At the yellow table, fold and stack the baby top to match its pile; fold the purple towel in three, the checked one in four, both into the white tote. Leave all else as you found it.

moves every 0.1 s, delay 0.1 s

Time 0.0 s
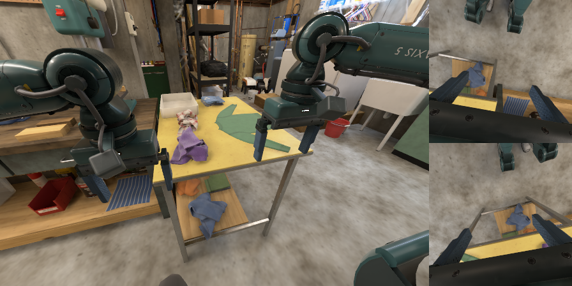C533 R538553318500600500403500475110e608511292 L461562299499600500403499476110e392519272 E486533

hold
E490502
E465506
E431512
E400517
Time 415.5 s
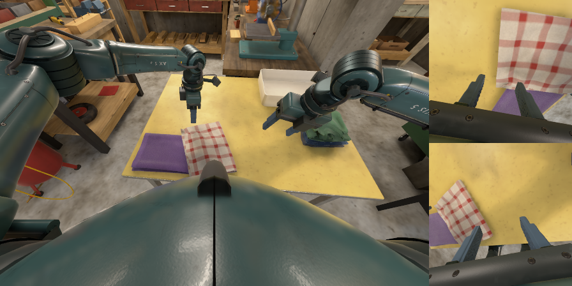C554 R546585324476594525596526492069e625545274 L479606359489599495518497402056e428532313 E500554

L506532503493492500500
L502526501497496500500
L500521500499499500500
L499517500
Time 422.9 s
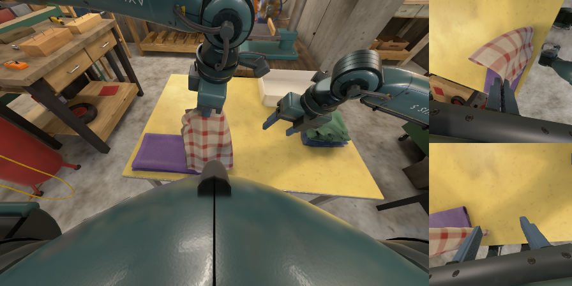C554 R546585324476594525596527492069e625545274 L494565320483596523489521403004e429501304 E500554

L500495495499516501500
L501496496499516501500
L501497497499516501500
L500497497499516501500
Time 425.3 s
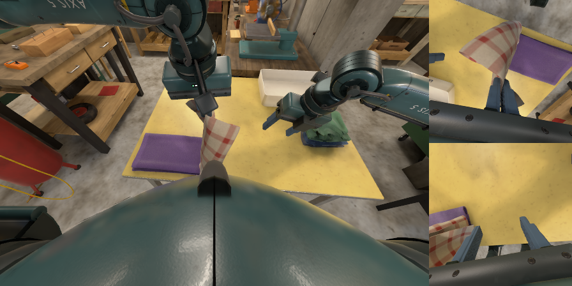C554 R546586324476594525596527492069e625545274 L495562316508597523400507503004e415509304 E500554

L499499500499515501500
L499500500499512501500
L499500500500508501500
L500500500
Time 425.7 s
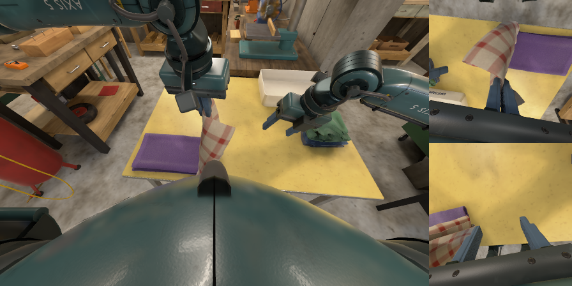C554 R546586324476594525596527492069e625545274 L494561316510597521403505525004e413512304 E500554

L500500500500501500500
hold
hold
hold
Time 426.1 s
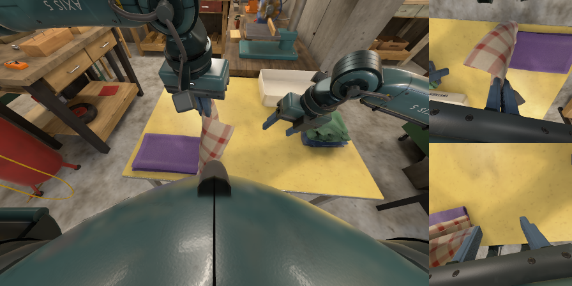C554 R546586324476594525596527492069e625545274 L494561316511597520404505526004e413512304 E500554

hold
hold
hold
hold
hold
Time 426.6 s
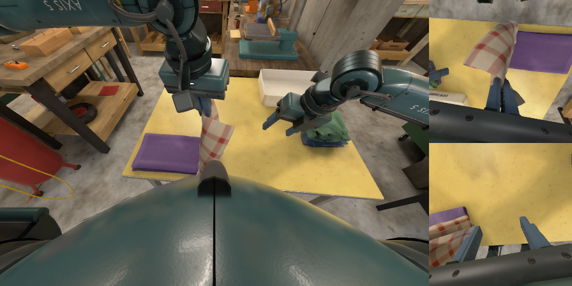C554 R546586324476594525596527492069e625545274 L494561316511597520403505526004e413512304 E500554

hold
L495501501499500499500e494500497
L488502503498500497500e484505494
L480504505496500495500e473511490
L474507505494501494500
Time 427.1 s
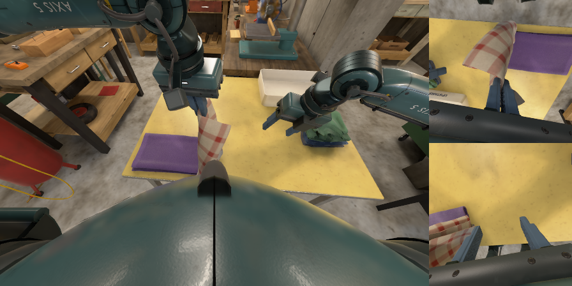C554 R546586324476594525596527492069e625545274 L491562317514597518404509525004e409513303 E500554

L472510506494501494500
L474512506494501493500
L476516505495500493500
L476519505496500493500
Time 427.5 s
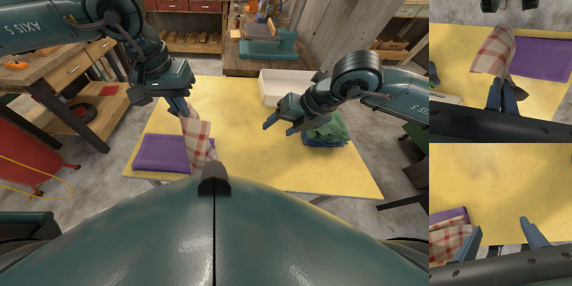C554 R546585324476594525596527492069e625545274 L478568320525596508406522525004e392523294 E500554

L478521505497500493500
L478522505497500492500
L479522504497501492500
L479522504497501493500
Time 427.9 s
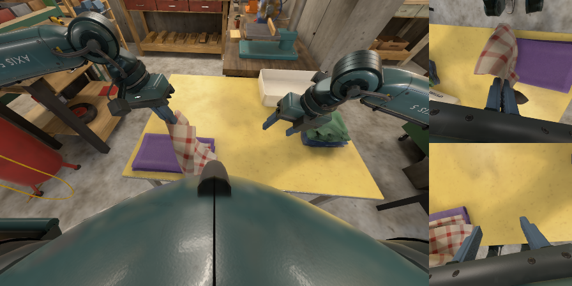C554 R546585324476594525596527492069e625545274 L470576322535594504409533524004e384530287 E500554

L479523505497500493500
L479524505497500493500
L480524505497500493500
L481523504497500493500
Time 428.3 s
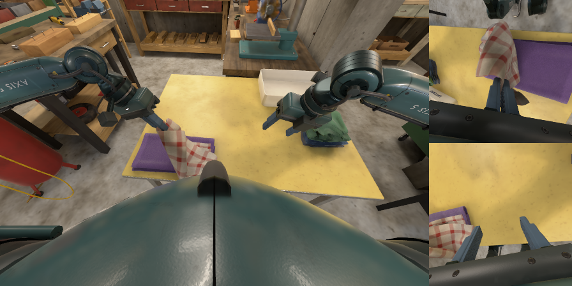C554 R546585324476594525596527492069e625545274 L461586324545589500413544523004e377538278 E500554

L482523504498500493500
L483522504498500493500
L484521504498499494500
L484521504499499494500
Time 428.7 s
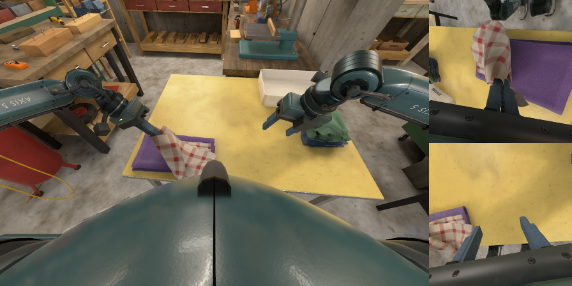C554 R546585324476594525596527492069e625545274 L453596326555583496419554521004e373542272 E500554

L485521503499499494500e497503493
L486520503498499495500e498504495
L489516503499500496500e499504497
L493513502499500496500e500509497
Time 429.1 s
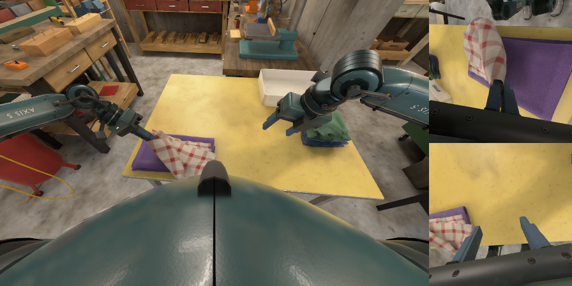C554 R546585324476594525596527492069e625545274 L447605327562578495424562519004e372545268 E500554

L495510502499500497500e501522494
L495509501499500497500e503532492
L494509501499500498500e504533490
L494507501500499498500e504526491
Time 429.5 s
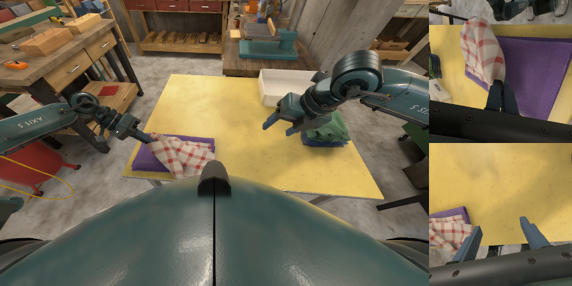C554 R546586324476594525596527492069e625545274 L444609328566575494427566518004e373553266 E500554

L497503501500499499500
hold
hold
hold
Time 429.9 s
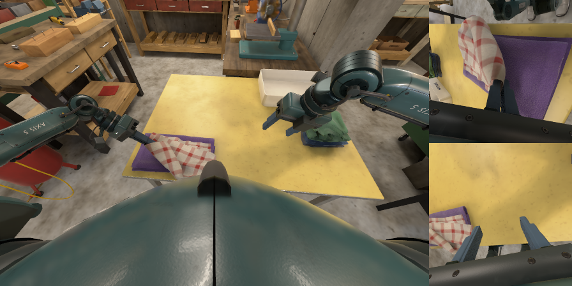C554 R546586324476594525596527492069e625545274 L443611328567574494428567518004e374560264 E500554

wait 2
R492500502499502501500
R481501503497504502491
R467502505496506503500 L500501500
R457503506495508504484e472506537
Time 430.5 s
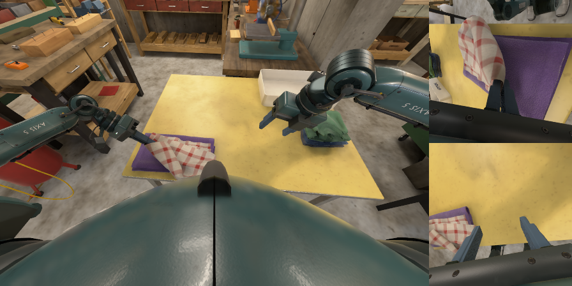C554 R542586324476594524595528488069e622546278 L443610328567574495428567518004e373560264 E500554

R453505507495509505500e468506537
R454506507495509505492
R455508506495509505500
R456510505495509505493
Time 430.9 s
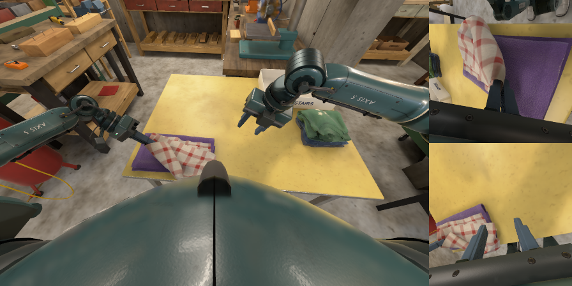C554 R522587327472594520591532474045e609549294 L443611328567574494428567518004e374560264 E500554

R456511505495509505500
R457510505495509505493
R457511505495509505500
R457513504495509505500
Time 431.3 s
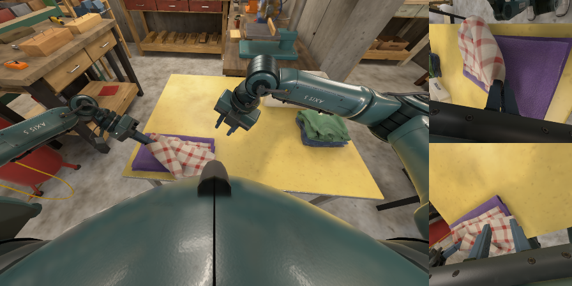C554 R501593329468593516583536457031e589556305 L443611328567574495428567518004e374560264 E500554

R457515503494509504500
R456518501494509504500e462511509
R455522498494509504500e462512506
R459525496494509503500
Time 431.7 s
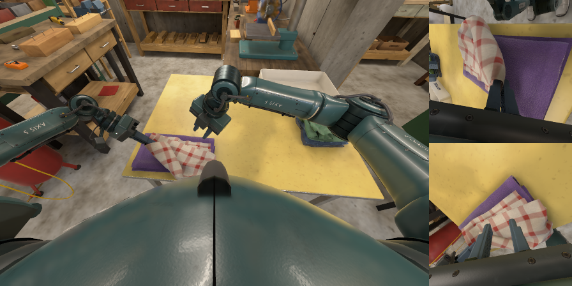C554 R484599330465593512575536444031e576560309 L443611328567574495428567518004e374560264 E500554

R469525495495508503500
R481523496496506502500
R489521497498503501500
R493518498
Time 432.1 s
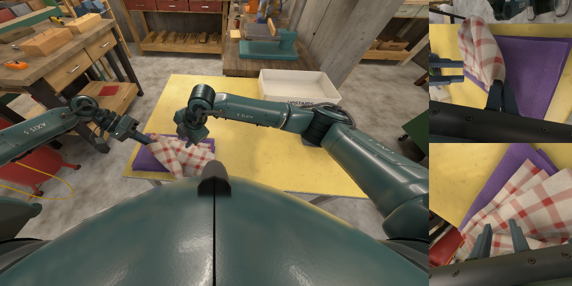C554 R470609328462592509566533433031e564566309 L443611328567574494428567518004e374560264 E500554

R497514499
R499509500
R500504500
hold
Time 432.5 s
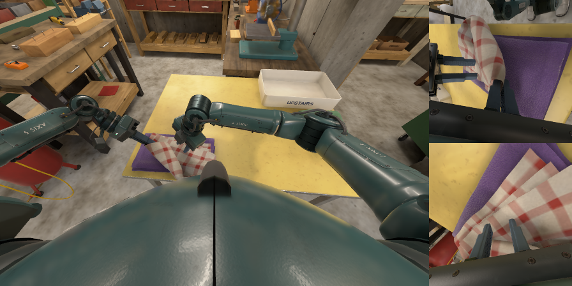C554 R468616328462592509566533432031e562569307 L443611328567574494428567518004e374560264 E500554

hold
R498500497
R494500494
R489501489
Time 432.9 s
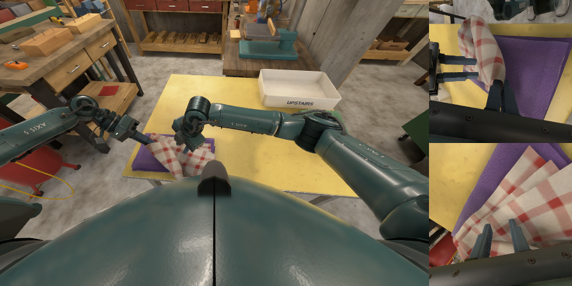C554 R467616327462592509566533432031e562570307 L443611328567574494428567518004e374560264 E500554

R486501486
R484500484
R484500483
R484500483500500500497
